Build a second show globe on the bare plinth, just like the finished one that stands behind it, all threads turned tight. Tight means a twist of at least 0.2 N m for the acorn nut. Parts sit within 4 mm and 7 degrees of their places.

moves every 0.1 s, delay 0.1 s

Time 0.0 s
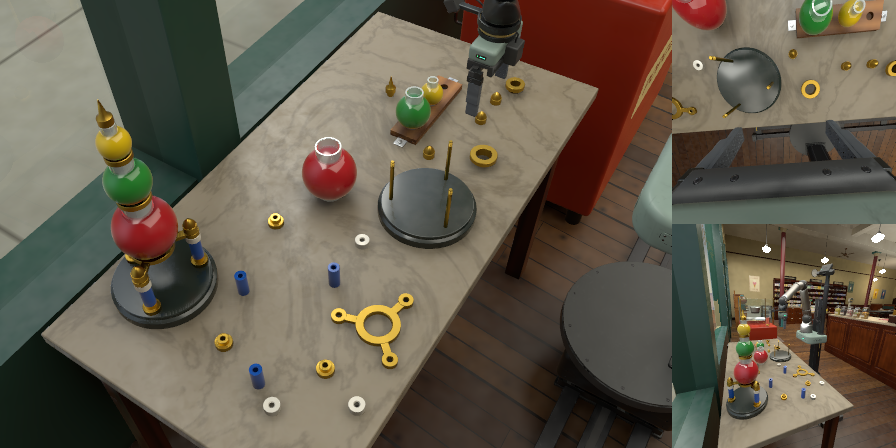C551 R561711493500600500555500583110e641611487

hold
B500503499
B500510496
B500521492
B500532487
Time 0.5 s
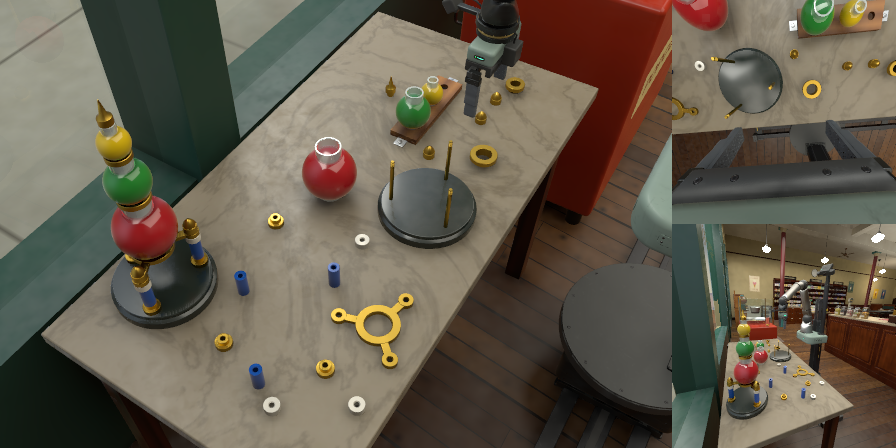C551 R559711492500600500556500583110e640611486

B500541483
B499548480
B498555478
B497560476
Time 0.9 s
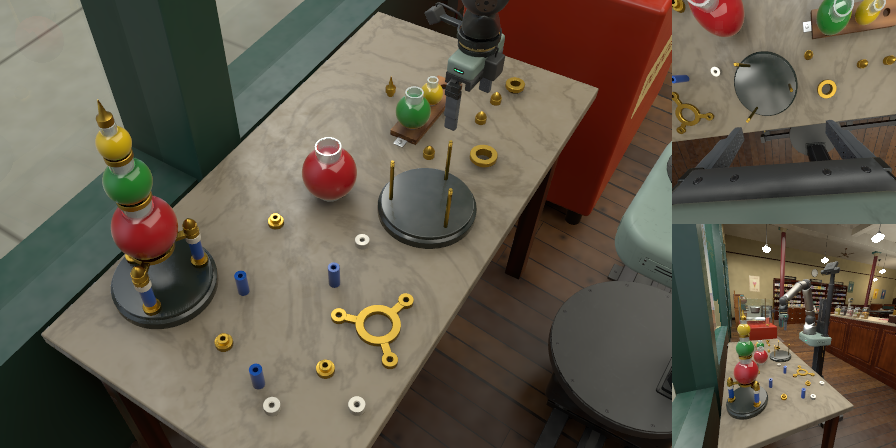C551 R550711482500600500561500580110e631611474

B495564474
B494566473
B493566474
B492564474
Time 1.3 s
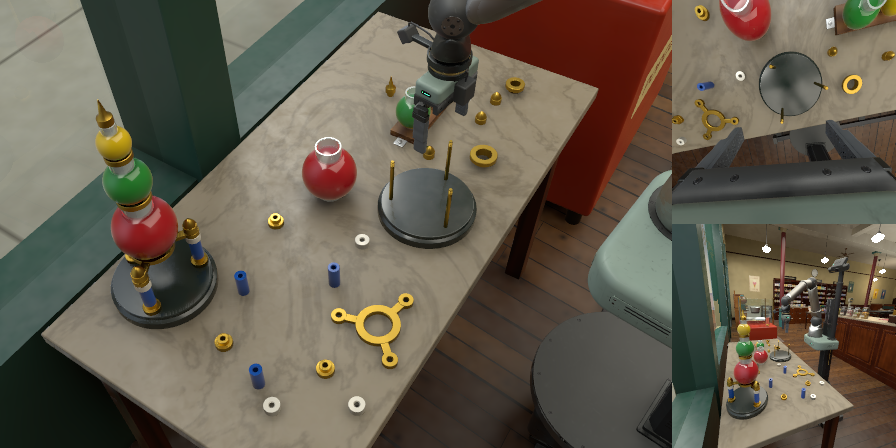C551 R536712468500600500567500574110e617611454

B491560475
B490555477
B491549480
B492542483
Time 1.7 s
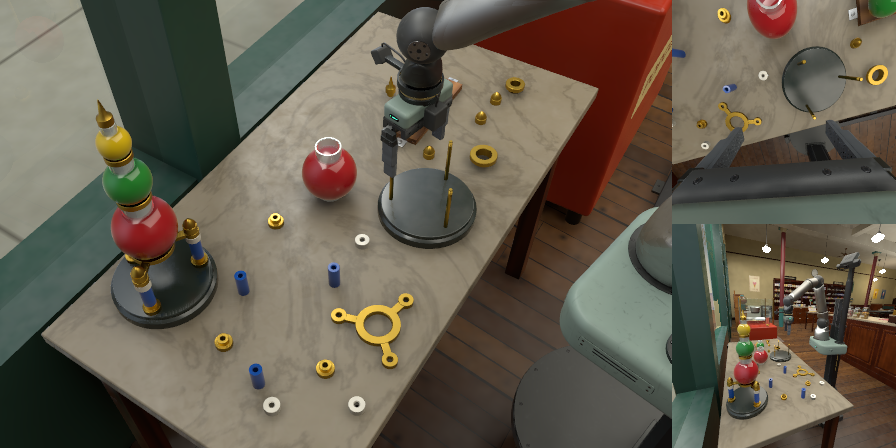C551 R525711455500600500572500569110e603611434

B492533486
B494524490
B497514494
hold
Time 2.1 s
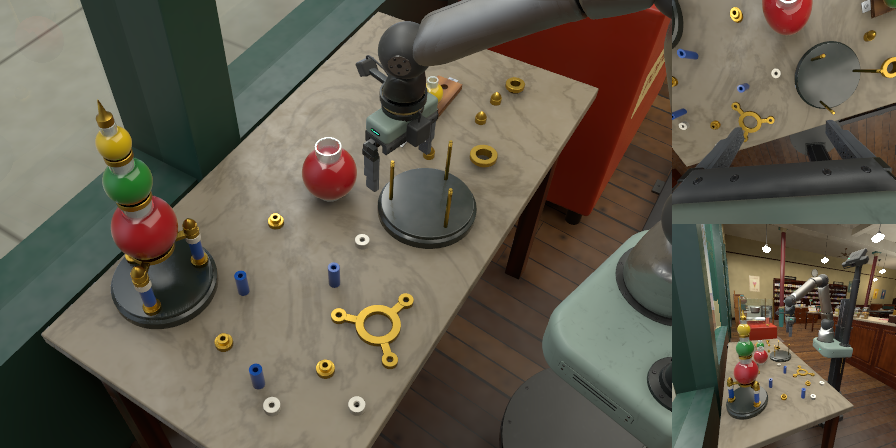C551 R518711448500600500575500566110e595611423

hold
hold
hold
hold
R494495502501501501460
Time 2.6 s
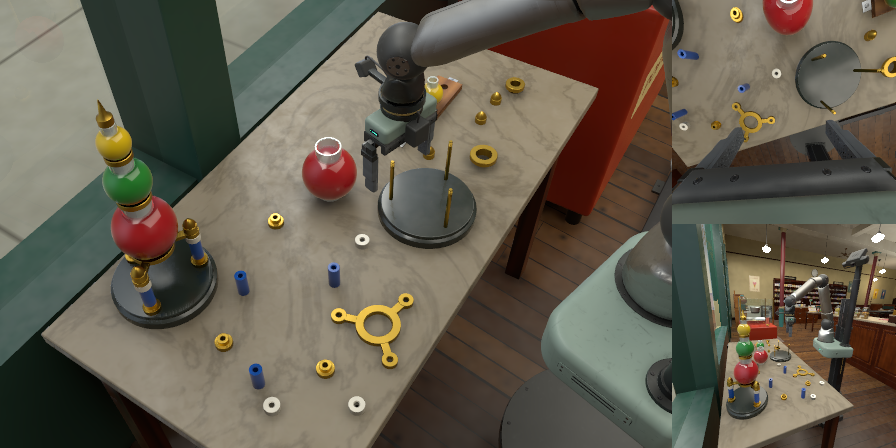C551 R519711448500600500575500566110e595611422

R486491506502502501460
R473497511503504502460
R461506516504506503460
R455514518506508505469
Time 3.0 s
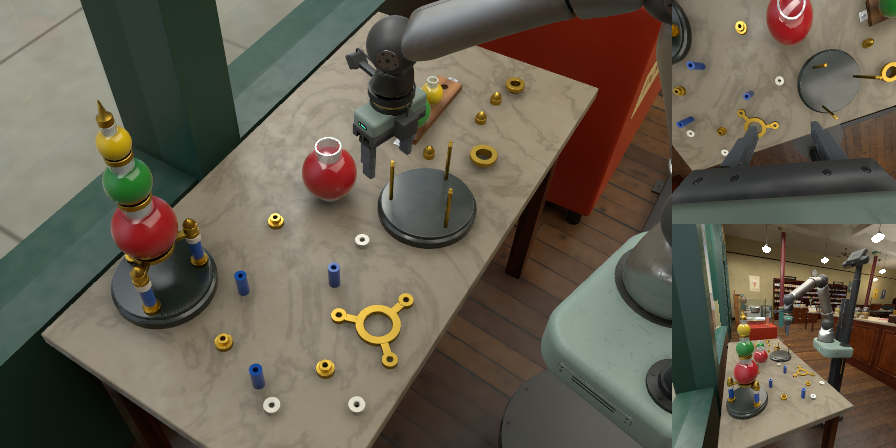C551 R512709450498600503577500564070e591613423

R455520519507509506500
R455524519508510506500
R456527519509511505500
R458529518509511505500
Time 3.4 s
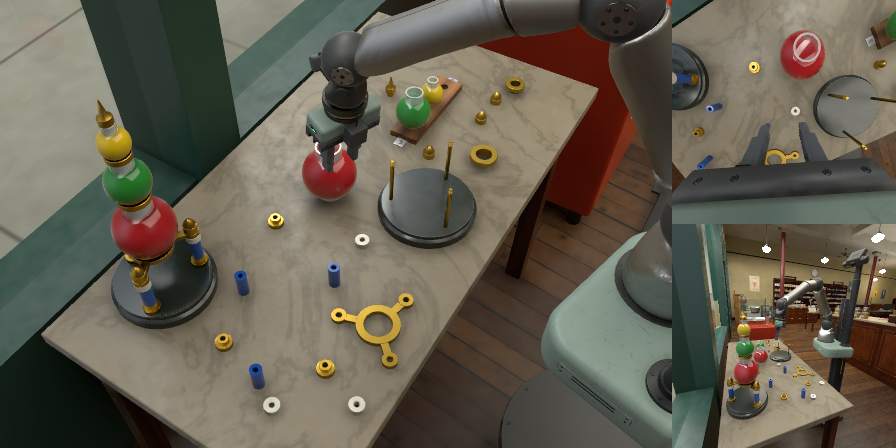C551 R492718459492599513585500553039e575621426

R461532518510511506500
R463535518510511505500
R465537516510510504500
R469541514510510504500
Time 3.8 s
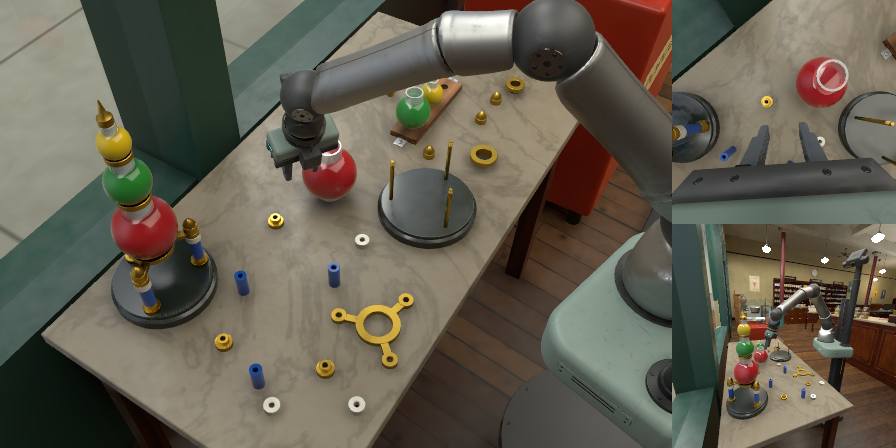C551 R475732466489595528593499537039e558635425

R474543512509509504500
R481543510508508503500
R487541507506506502500
R493533504504504501500
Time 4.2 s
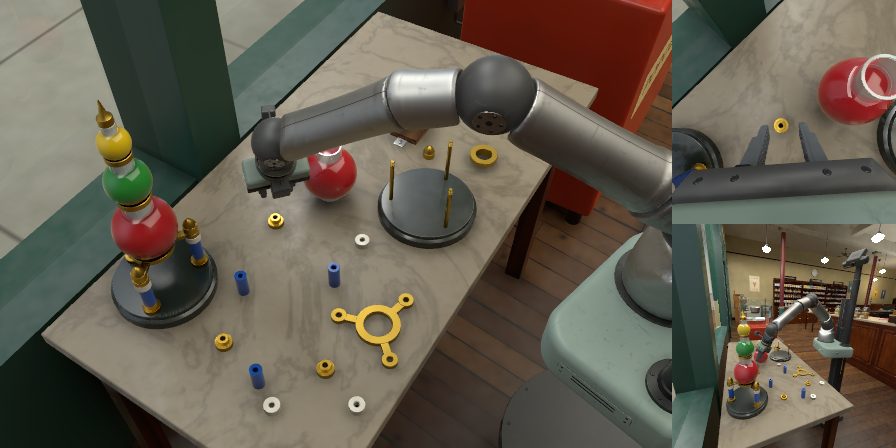C551 R463750472490590542597499524039e544653420

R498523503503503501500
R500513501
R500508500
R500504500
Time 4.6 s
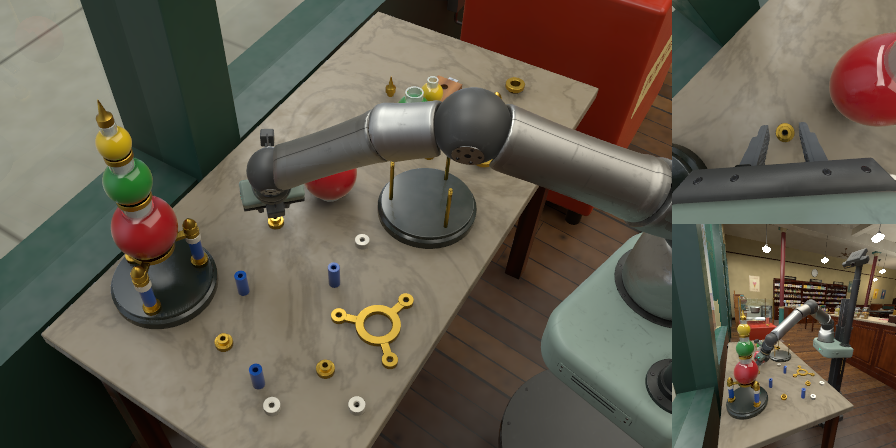C551 R462761473491588546598500519039e539662418

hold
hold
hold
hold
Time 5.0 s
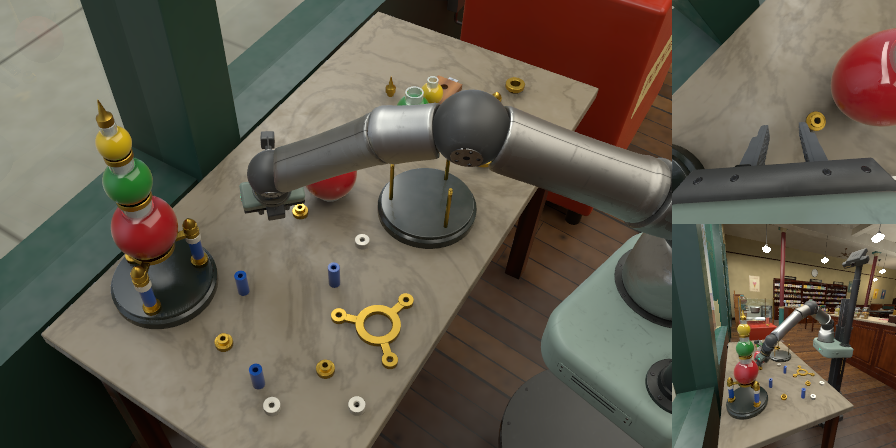C551 R462762473491588546598500519039e539662418

R501498500500503500500
R502495500500507500500
R503494501500512500500
R505494503500516500500
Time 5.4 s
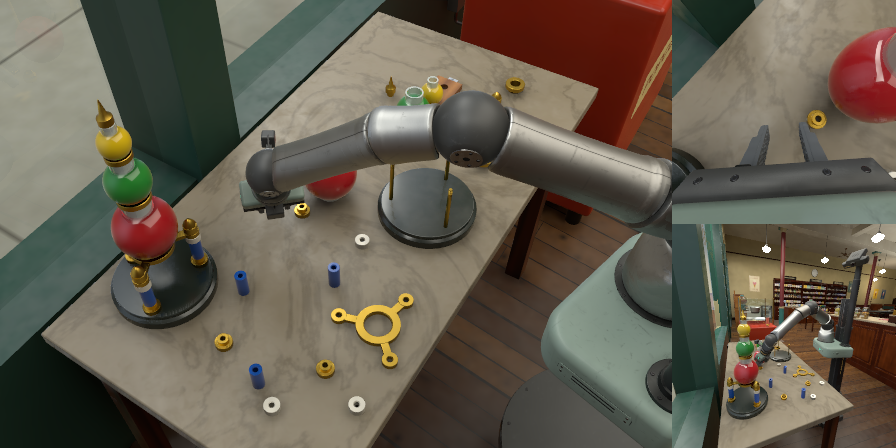C551 R462761473493588546599500515039e539663418

R507495504500518500500
R507496503500518500500
R507497503500518500500
R508498503500518500500
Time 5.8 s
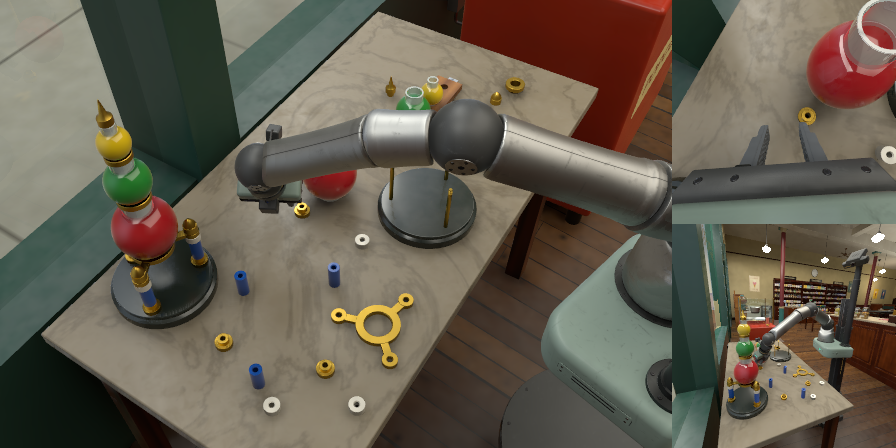C551 R465759474505588547599500489039e537666418

R508499503500518500500
R508499503500518500500
R508499504500517500500
R508499504500515500500
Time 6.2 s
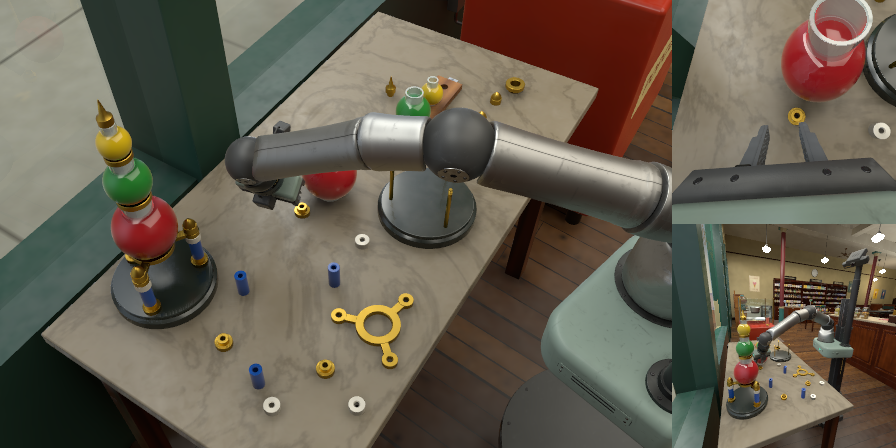C551 R468758475518588543592500461039e535671419

R509501503500512499500
R509502504500508499500
R510506507
R512509508
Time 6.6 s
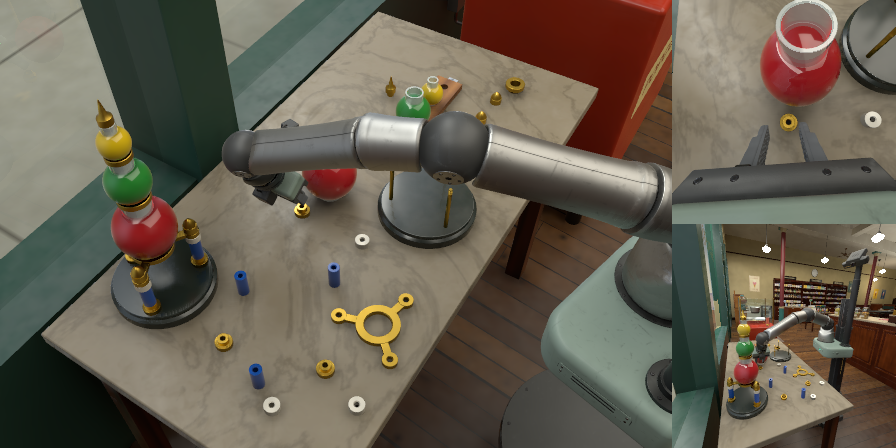C551 R472758477526588539584500445039e535674422

R508509505
R503506502
R501504500
R500501500
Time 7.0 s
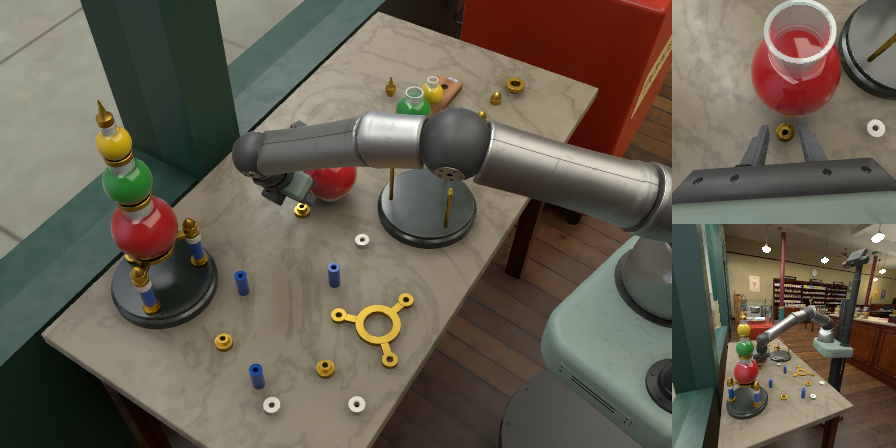C551 R475762479526588539583500445039e535673422

hold
hold
R500508500
R499516500
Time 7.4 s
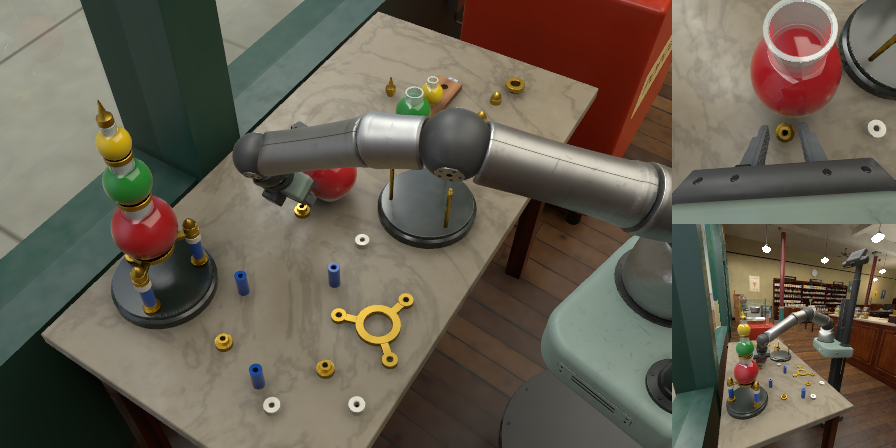C551 R475762479526588539583500445039e535673422

R499518500
R500513499
R501507499
hold
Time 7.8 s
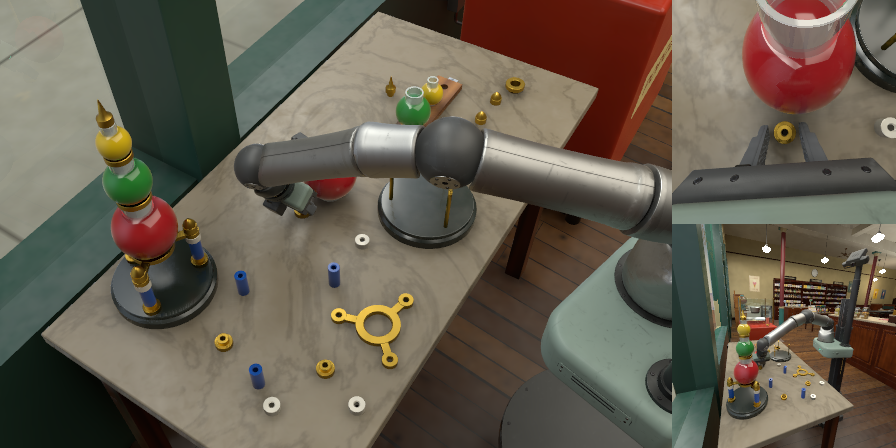C551 R475769479526588539583500445039e534677422

hold
R500500500500500500461
hold
hold
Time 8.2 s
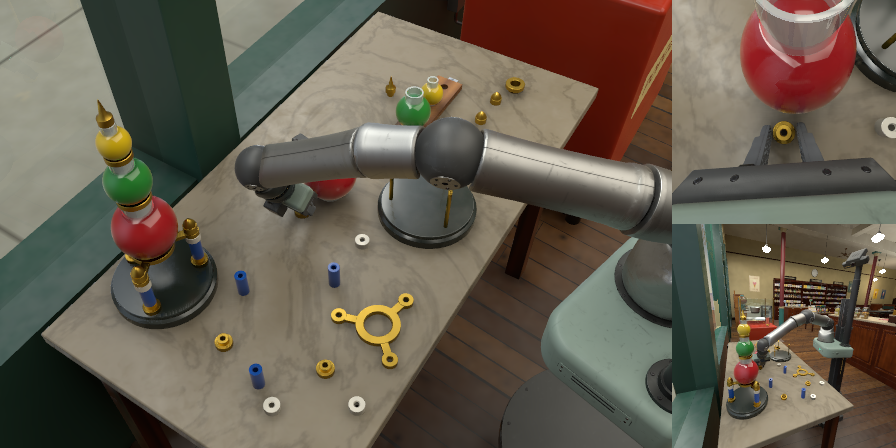C551 R475769479526588539583500445020e534678422

hold
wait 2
R499493499
R500485495
R502477486500499500500
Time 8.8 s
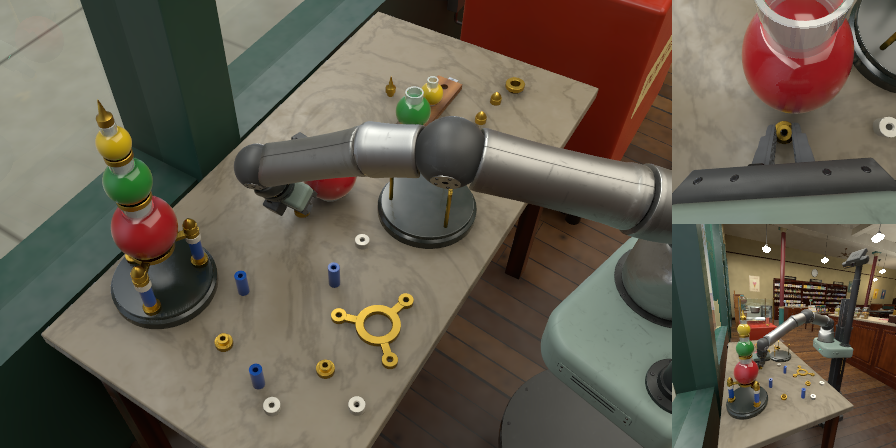C551 R475767479526588539583500445020e534677422

R505470478500497500500
R512463476500496500500
R520459480500495500500
R529459489500494500500
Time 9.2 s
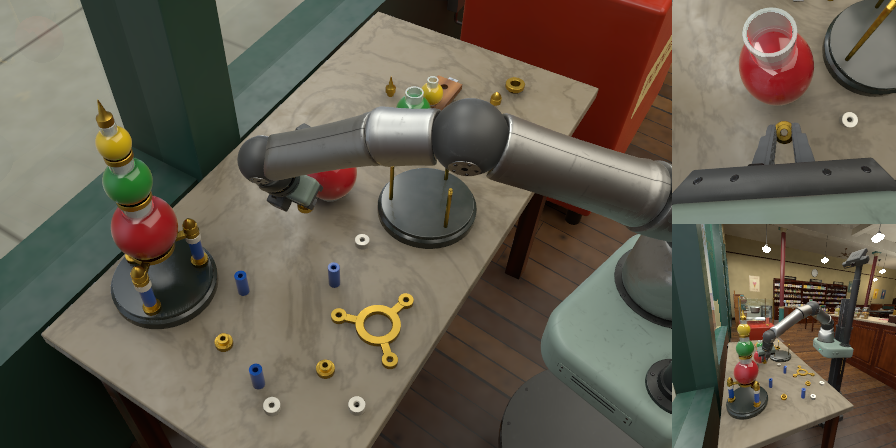C551 R479753470524588540586500449020e538663415

R535462497500494500500
R539467505500493499500
R541471511500493499500
R543475515500494499500
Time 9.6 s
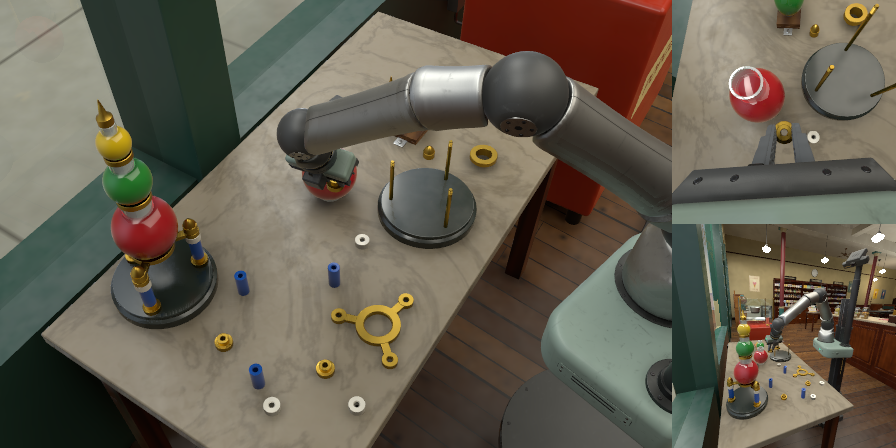C551 R495737470519588543591500459020e551641410

R544479518500494500500
R542486520500495500500
R537493519500497499500
R526502515500498499500
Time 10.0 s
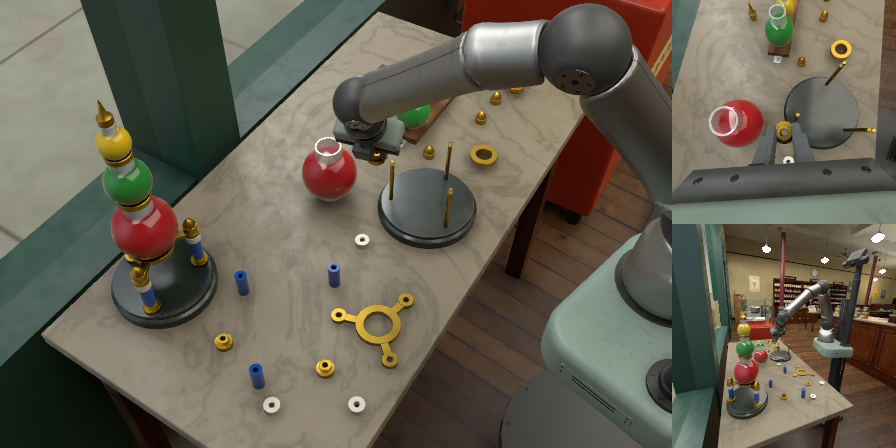C551 R514730478515588544594500466019e565627411

R515508509
R507509504500499500500
R502507501
hold
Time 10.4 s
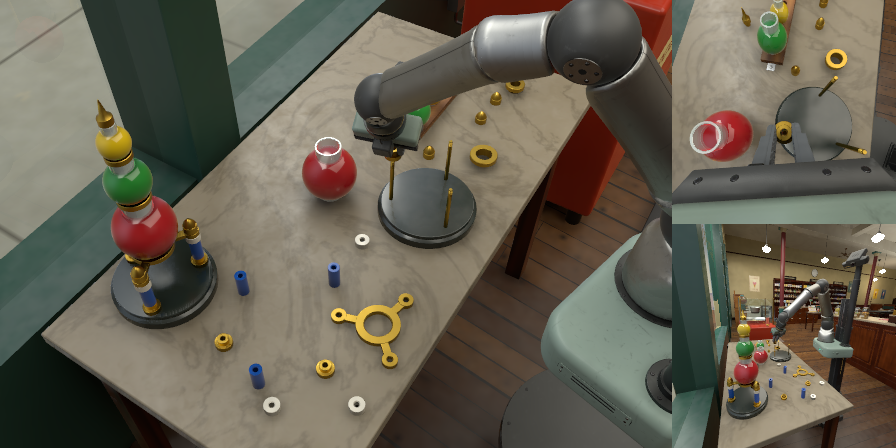C551 R520733481515588544595500468019e568625413

hold
hold
R499504499
R499508499
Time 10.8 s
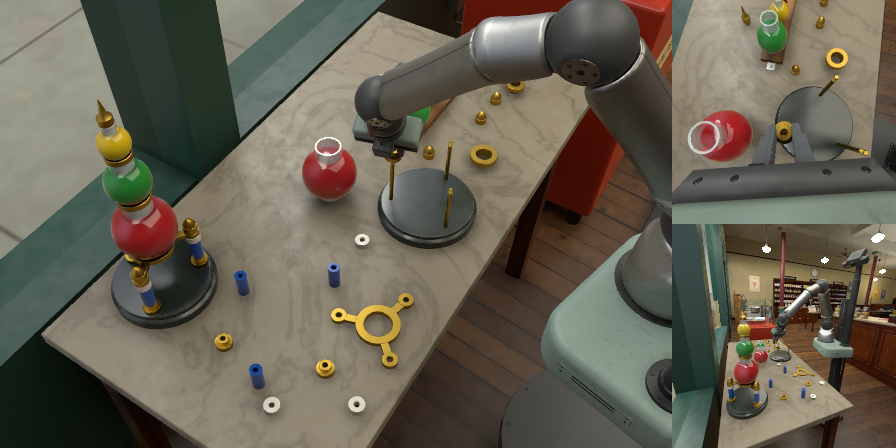C551 R519733481515588544595500468019e568625413

R499510499
R500511500
R500519500e491508504
R500528500
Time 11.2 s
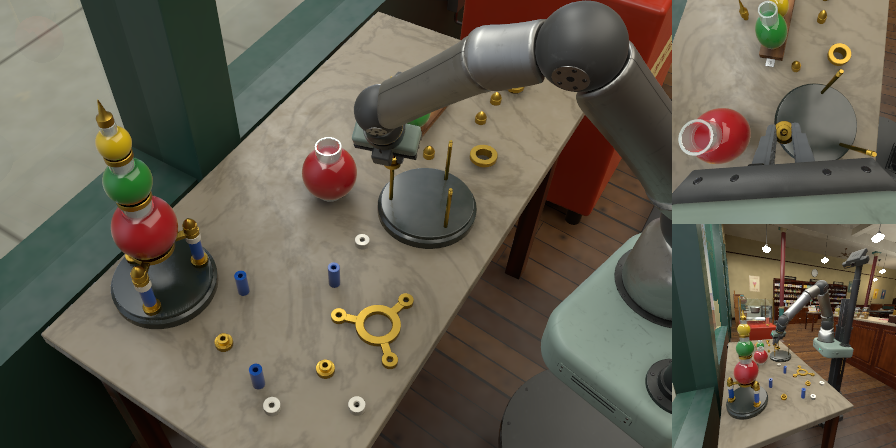C551 R519738481515588544595500468019e565627413

R500536500
R500539500
R500536500
R500529500
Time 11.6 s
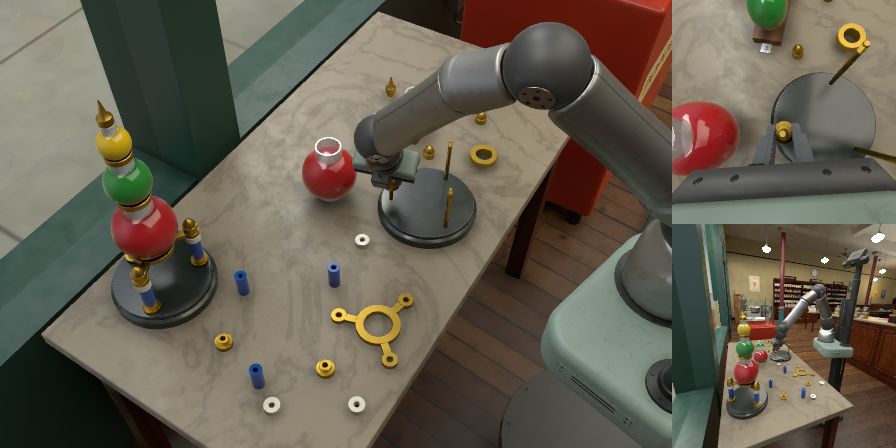C551 R519754481515588544595500468019e557634414

R500519500
R500511500
R500505499
hold
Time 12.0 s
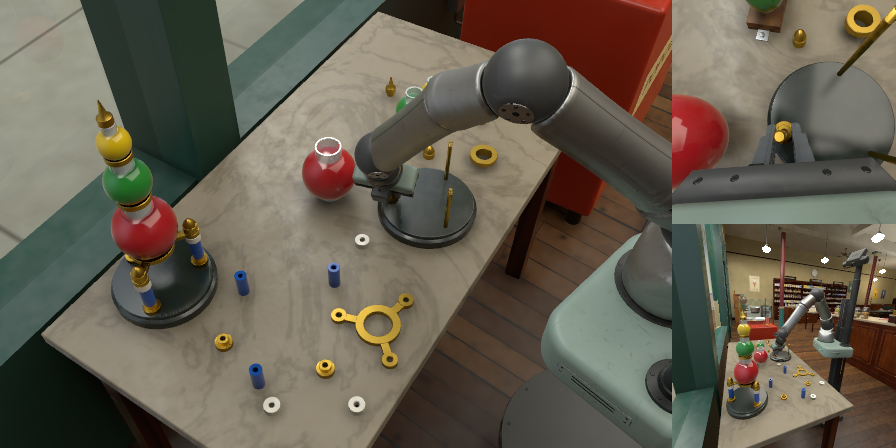C551 R519762481515588544595500468019e552640414

hold
R500500500500500500513
hold
hold
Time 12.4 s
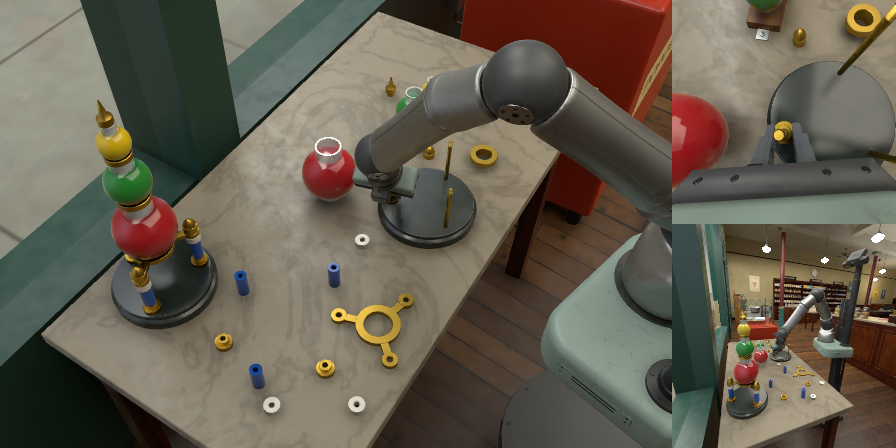C551 R519762481515588545595500468032e552640414

hold
R500495500
R500485500
R500472500
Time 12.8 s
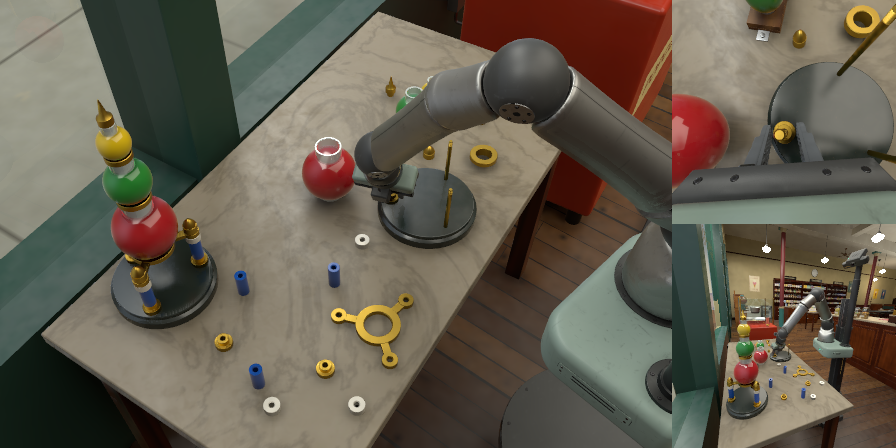C551 R519760481515588545595500468032e552640414

R500459500
R500453500
R500454500
R495462496498500500517
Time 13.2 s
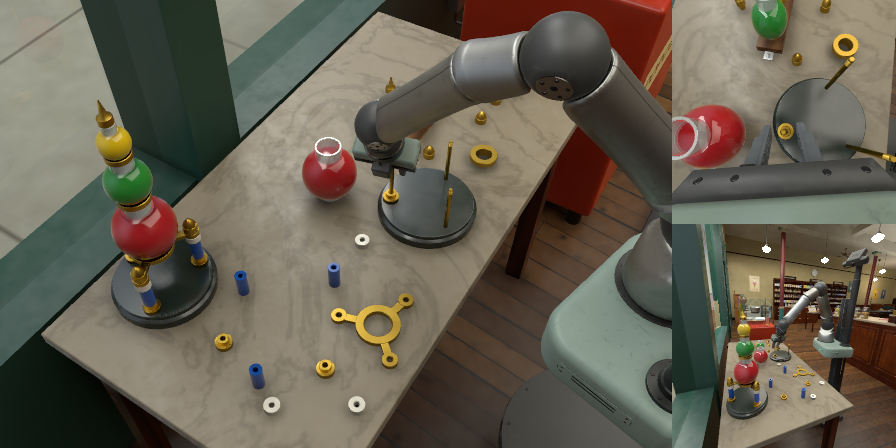C551 R519742481515588545595500469032e561630413

R486471487496500501500
R476480477494501502500
R467488468492501502500
R462494463491500503500
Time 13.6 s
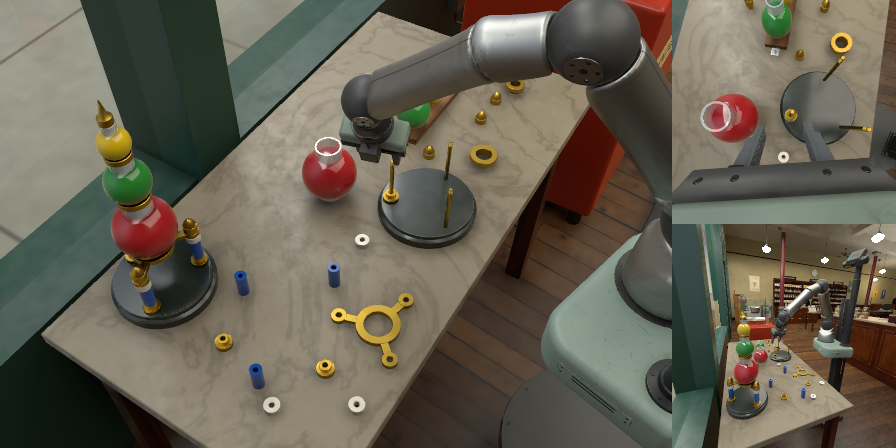C551 R511731473513592538595500468049e568625413

R461499461490500504500
R461502461488500504500
R460505461487500504500
R460507460487500505500
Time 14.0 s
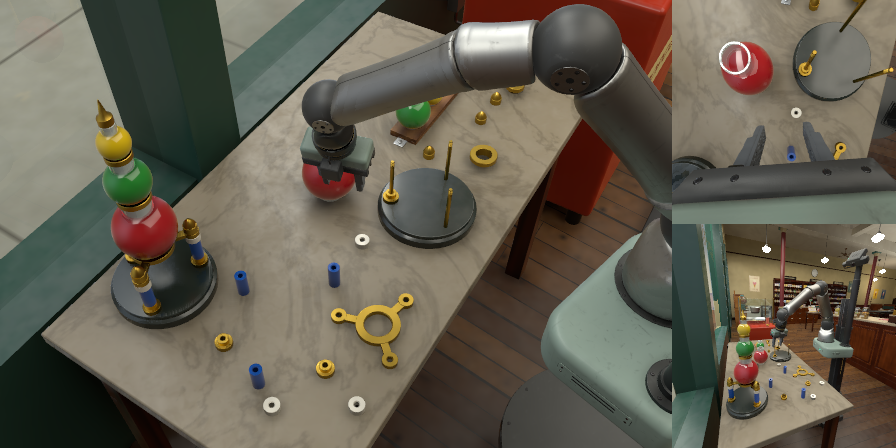C551 R494730456508597522595500468049e564628413

R460508460486500505500
R460509461486500505500
R460511461486500505500
R461513461486500505500
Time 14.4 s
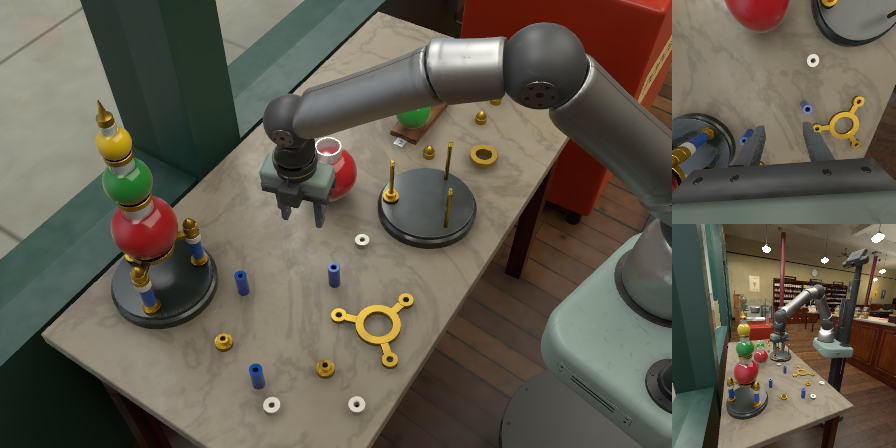C551 R477734438501600502595500468049e556635415

R461515462486500505500
R462517462487500505500
R463519463488500505500
R464522464488500505500
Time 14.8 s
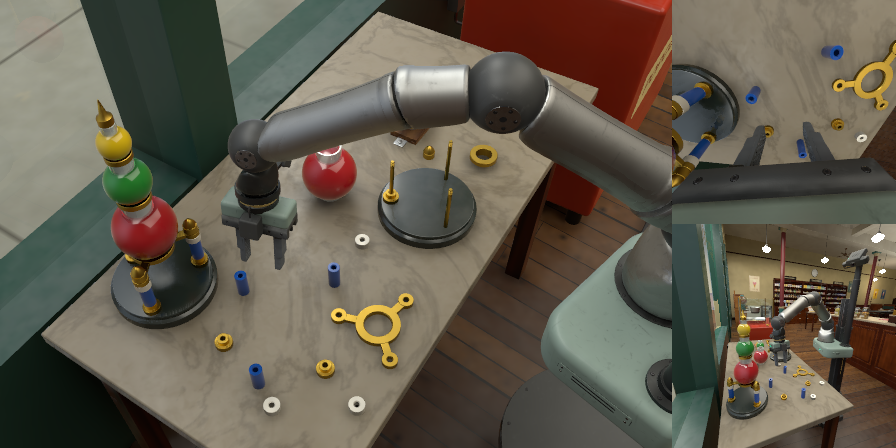C551 R460740421495598482595499468049e547647418

R465526465488500505500
R468531470490500504500
R474535476492501503500
R483533483494501503500
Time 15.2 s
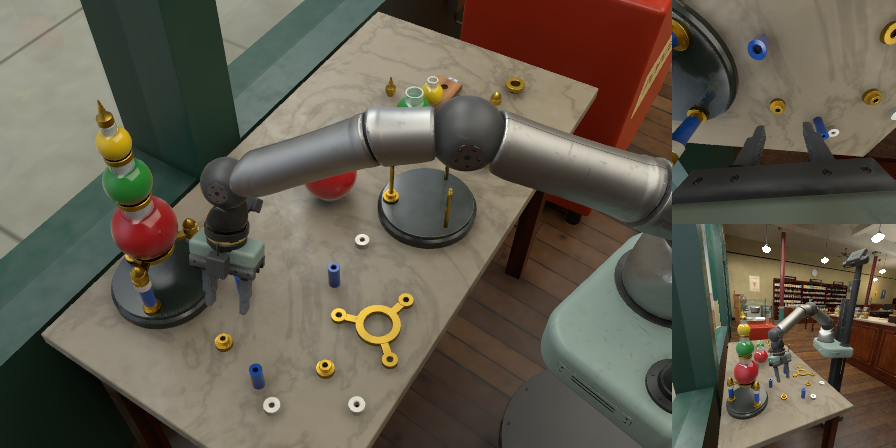C551 R445752407490594467595499469049e538665419

R491527491496500502500
R497519497498500501500
R499512500499500501500
R500505500
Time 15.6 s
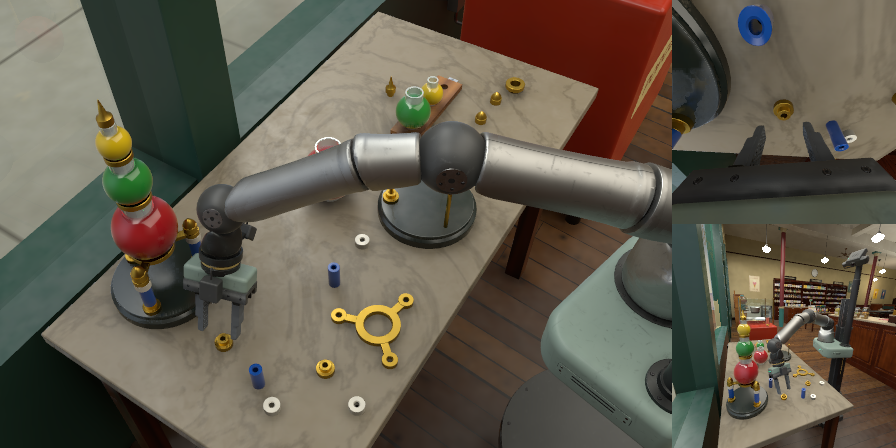C551 R442762403488592462595500468049e534677419

hold
hold
hold
hold
R501506500
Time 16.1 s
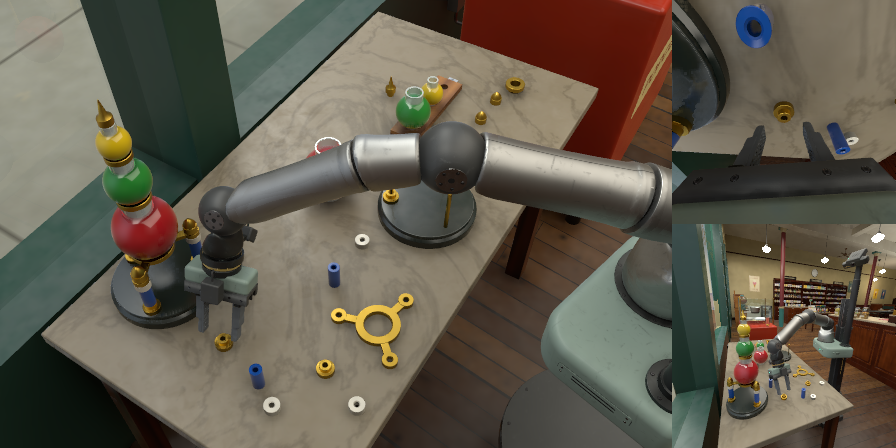C551 R442763403487591462595500468049e534677419

R501512500
R500516500
R500516500
R500513500
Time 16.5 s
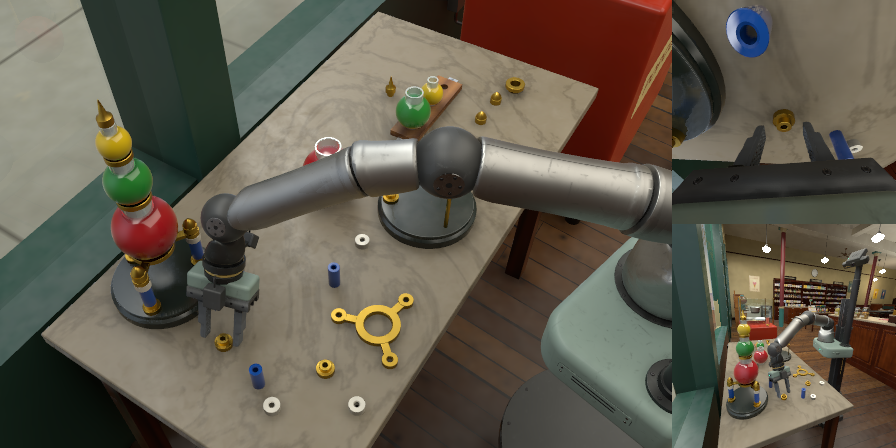C551 R442768403487591462595500468049e533679420

R500508500
hold
hold
R500500500500500500460
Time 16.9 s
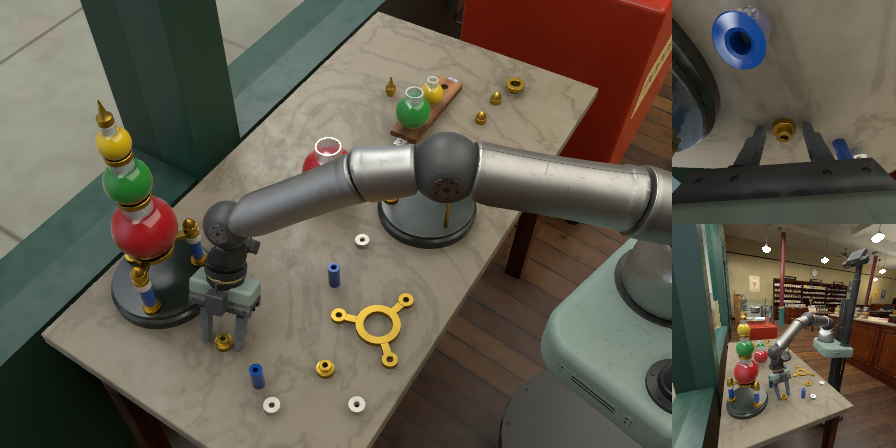C551 R442771403487591462595500468049e533682420

R500500500500500500460
R500501500500500500460
R500500501500500500490
R500500500500500500490
R500500500500500500490
hold
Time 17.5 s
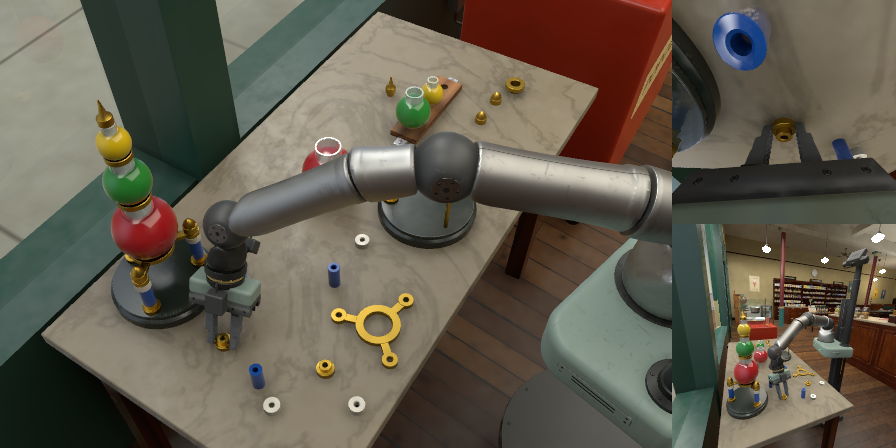C551 R442771403487591461595500468031e533682420

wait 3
R501490500
R503479502500499500500
R510466509500496500500
R518460516500493500500
